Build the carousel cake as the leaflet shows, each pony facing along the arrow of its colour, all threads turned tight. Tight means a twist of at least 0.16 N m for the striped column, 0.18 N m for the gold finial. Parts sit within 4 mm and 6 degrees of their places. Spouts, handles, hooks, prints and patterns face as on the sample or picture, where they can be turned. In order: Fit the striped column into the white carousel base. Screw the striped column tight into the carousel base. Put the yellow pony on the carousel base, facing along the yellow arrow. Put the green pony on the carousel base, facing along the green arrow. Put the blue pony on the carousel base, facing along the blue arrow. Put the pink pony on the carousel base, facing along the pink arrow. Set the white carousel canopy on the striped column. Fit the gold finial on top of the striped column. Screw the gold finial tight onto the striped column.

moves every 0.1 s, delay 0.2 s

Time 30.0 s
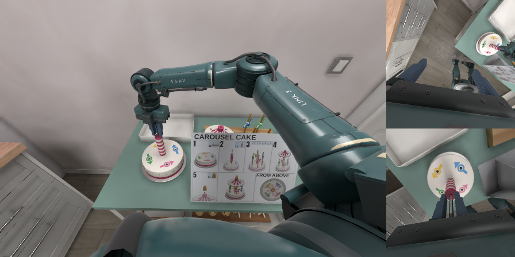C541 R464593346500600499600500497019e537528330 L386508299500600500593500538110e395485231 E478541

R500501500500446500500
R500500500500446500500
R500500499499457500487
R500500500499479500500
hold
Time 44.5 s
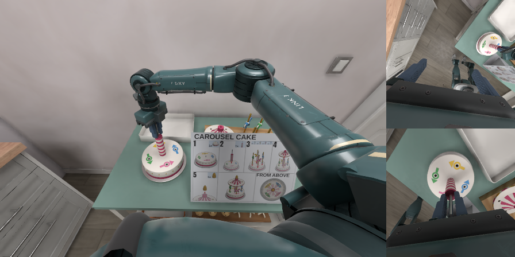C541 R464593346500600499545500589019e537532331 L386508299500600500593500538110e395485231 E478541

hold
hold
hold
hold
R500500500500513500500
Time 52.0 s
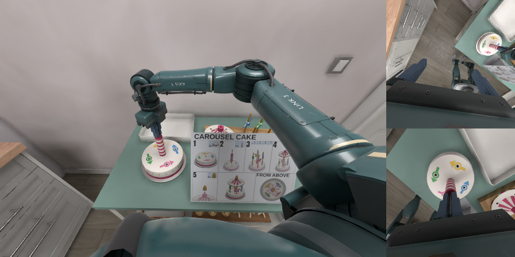C541 R464594346500600500546500589007e537532331 L386508299500600500593500538110e395485231 E478541

R500501500500551500500
R499503500500552500500
R499504500500553499500
R500506499500553499500
R500506499500553499505
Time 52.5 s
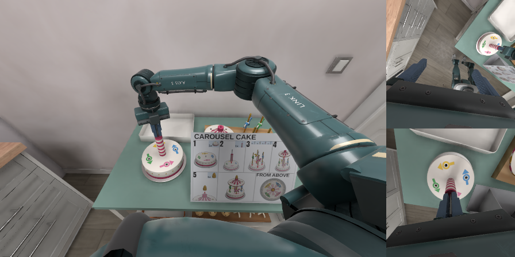C541 R464593346500600499598500521007e537530331 L386508299500600500593500538110e395485231 E478541

R499506498500552499500
R499506499501552499500
R499506499500549499500e495495499
R498506499500531499500
R498506499500511499500
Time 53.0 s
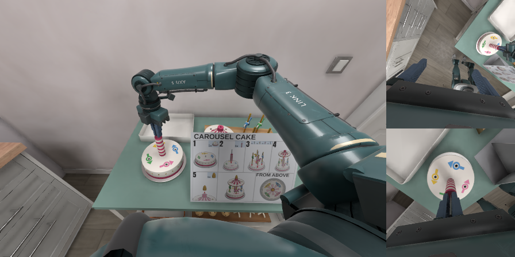C541 R464594346499600499573500432008e537528331 L386508299500600500593500538110e395485232 E478541

hold
hold
R498506499500521499500
R498506499500542499500
R498506499500550499500
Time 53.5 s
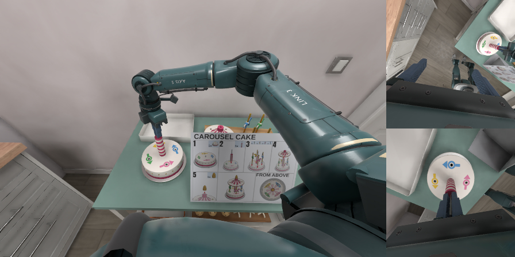C541 R464594346499600500557500418008e537527330 L386508299500600501593500538110e394485232 E478541

R498506500500551499500
R498505500500551499500
R498505500500550500500
R499506500500551500500
R500506500500551500500e497493498
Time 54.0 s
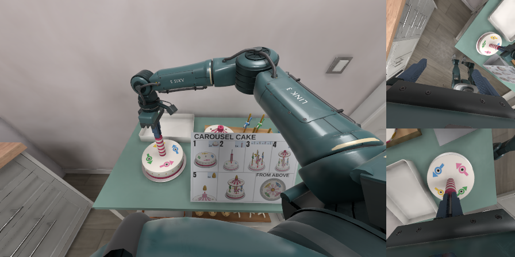C541 R464594346500600500467500406008e536525330 L386508299500600501593500538110e395485232 E478541

R500506500500551499500
R500506499500548499500
R500505499500530499500
R500505499500511499500
hold
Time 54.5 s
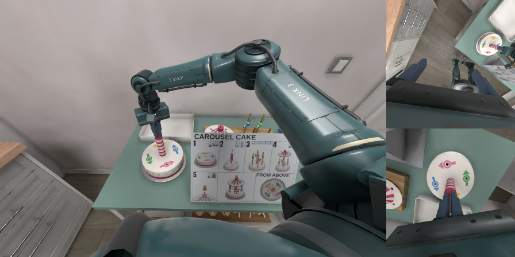C541 R464594346500600500408499460008e535522329 L386508299500600500593500538110e395485231 E478541

hold
R500505499500521500500
R500505499500543499500
R500505498500551499500
R499505498500551499500
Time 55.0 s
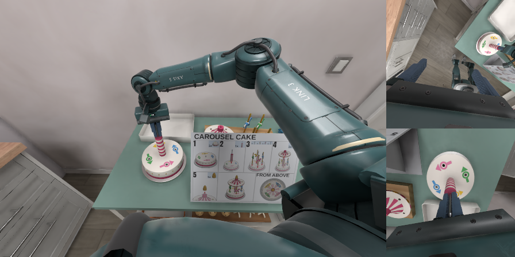C541 R464594346499600499400499492008e535521328 L386508299500600500593500538110e395485231 E478541

R499505498500552499500
R499505498500552499500
R498505498500551499500
R498505499500552499500e491491495
R498505500500552499500
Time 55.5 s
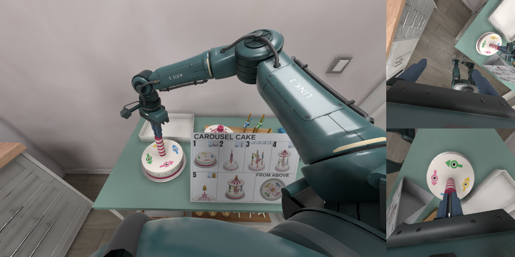C541 R464594346499600500436500577008e534517327 L386508299500600500593500538110e395485232 E478541

R498505500500549499500
R498505500500530499500
R498505501499511499500
hold
hold
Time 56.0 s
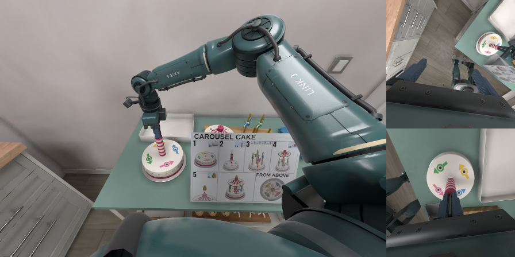C541 R464594346500600500497500600007e532513325 L386508299500600501593500538110e395485232 E478541

R498505501500500500512
hold
hold
hold
R500501500500496500500
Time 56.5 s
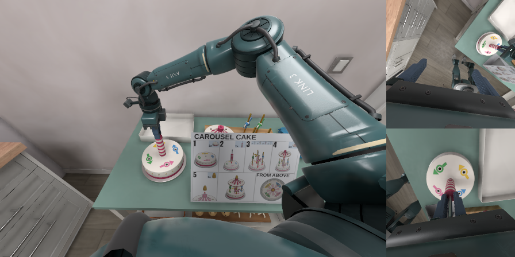C541 R464595346499600500497500600019e532513325 L386508299500600500593500538110e395485231 E478541

R500499500499476499500
R500496499499456500500
R500496500500447501500
R501499500500445500500
R500500500500445500500
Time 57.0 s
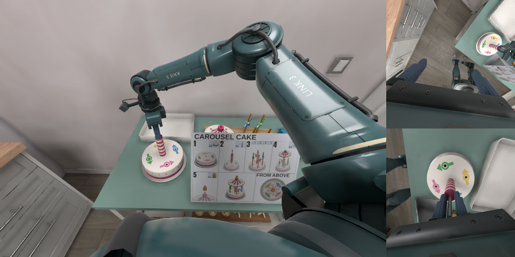C541 R464594346500600499446500584019e533516326 L386508299500600500593500538110e395485231 E478541

R500500500500445500500
R500500500500444500500
R500500500499445500500
R500500500499445500500e502504501
R500500500500445501500
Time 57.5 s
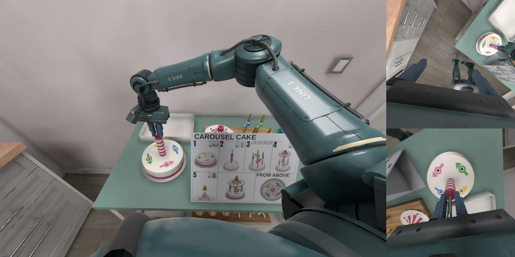C541 R464594346500600499400500496019e535521328 L386508299500600500593500538110e395485231 E478541

R499500500500445501500
R500501500499445500500
R500501500500445500500
R500500500500445501500
R500499500500445500500
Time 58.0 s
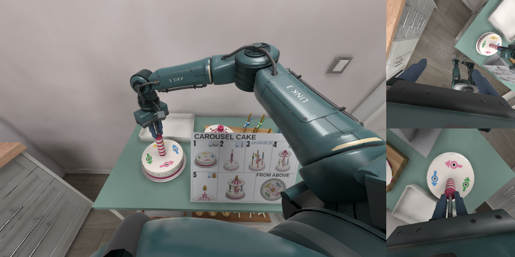C541 R464594346500600500452500412019e536524329 L386508299500600500593500538110e395485231 E478541

R500500500499445500500
R500501500499445500500e499504501
R500500500500444500500
R500500500500444501500
R500500500499445501500
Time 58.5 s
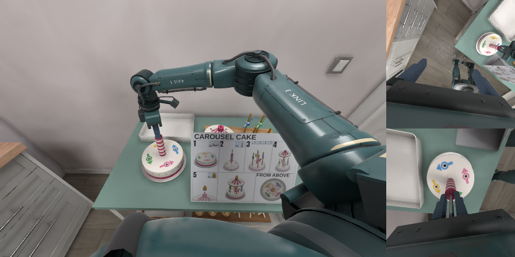C541 R464594346500600500552500414019e536527330 L386508299500600500593500538110e395485231 E478541

R500500500499445500500
R500500500500446500500
R500501500500445500500e500501500
R500500500500445500500
R500500500500445501500
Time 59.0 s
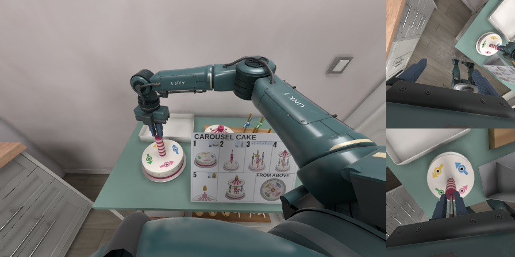C541 R464594346500600500600500501019e537530331 L386508299500600500593500538110e395485231 E478541

R500500499499445500500
R500500500499445500500
R500500500500449500487
R500501500500468500500
R500500500
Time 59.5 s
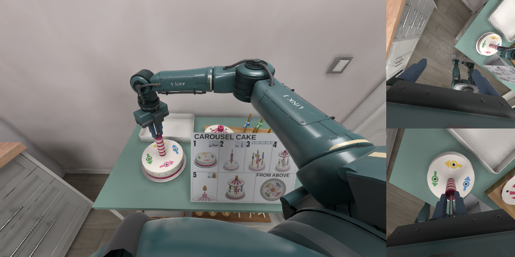C541 R464594346500600499552500585015e537532331 L386508299500600500593500538110e395485231 E478541

R500500500500498500500
R500500500500503500500
R500500500500522500500
R500500500500541500500
R500501500500550500500e500493499
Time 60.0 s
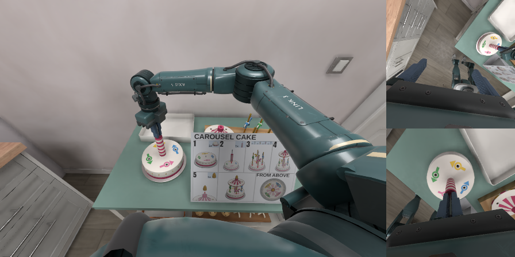C541 R464594346500600500555500583007e537533331 L386508299500600500593500538110e395485231 E478541

R500503499500552500500
R500504499501553500500
R500505499500552499500
R499506499500552499500
R499506499500552499500
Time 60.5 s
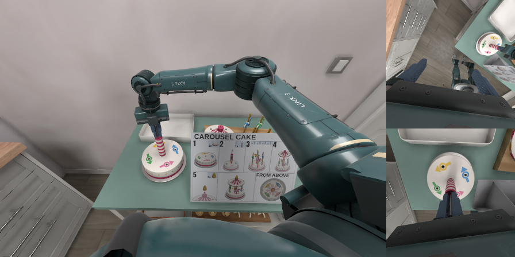C541 R464594346500600499600501503008e537530331 L386508299500600500593500538110e395485231 E478541

R499506499500552499500
R499506499500548499500
R499505499500531499500
R498505499500512498500
hold
